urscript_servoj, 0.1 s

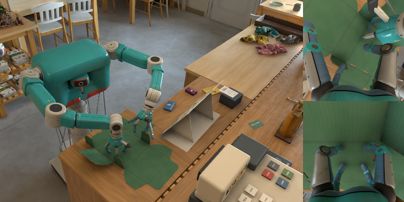R joints 87 25 -83 65 -89 79 3, 538 -70 815, -1 -1 -100, -58 -82 1, 62, tips 0 -37 123, 38 0 123, 0 38 123, -37 0 123. L joints 85 40 -73 73 -74 62 -43, 575 61 910, 10 -50 -86, -2 -87 50, 62, tips 0 38 118, 96 0 109, 0 -38 119, -95 0 109. Torso joints 373. Base. Camera 1348 -644 1973, -55 55 -63, 68 73 5
servoj([1.5196, 0.4305, -1.4449, 1.1408, -1.5468, 1.3850, 0.0473]) # right
rq_move(129) # right
set_thumb([0.000, -0.037, 0.123]) # right
set_index([0.038, 0.000, 0.123]) # right
set_middle([0.000, 0.038, 0.123]) # right
set_ring([-0.037, 0.000, 0.123]) # right
servoj([1.4885, 0.6916, -1.2765, 1.2817, -1.2909, 1.0775, -0.7566]) # left
rq_move(129) # left
set_thumb([0.000, 0.038, 0.118]) # left
set_index([0.096, 0.000, 0.109]) # left
set_middle([0.000, -0.038, 0.119]) # left
set_ring([-0.095, 0.000, 0.109]) # left
set_torso([0.373])
set_base([0.000, 0.000, 0.0000])

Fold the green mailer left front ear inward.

servoj([1.5007, 0.4188, -1.4584, 1.1330, -1.5606, 1.3636, 0.0492]) # right
rq_move(130) # right
set_index([0.039, 0.000, 0.123]) # right
set_middle([0.000, 0.037, 0.123]) # right
set_ring([-0.047, 0.000, 0.125]) # right
servoj([1.4886, 0.6871, -1.2756, 1.2712, -1.2888, 1.0798, -0.7631]) # left
set_middle([0.000, -0.038, 0.118]) # left
set_ring([-0.097, 0.000, 0.108]) # left
